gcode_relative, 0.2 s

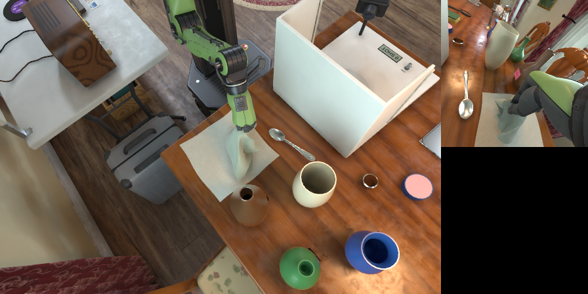R 621 -319 145, 1 0 -100, 88 -48 1, 0, tips 15 38 126, 16 52 126, 6 45 63, -10 43 56. Camera 950 -541 983, -37 12 -92, 61 78 -14

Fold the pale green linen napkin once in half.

G91 G1 X-0.4 Y-4.6 Z9.9 A3.3 B-1.7 C-7.1 S0.0
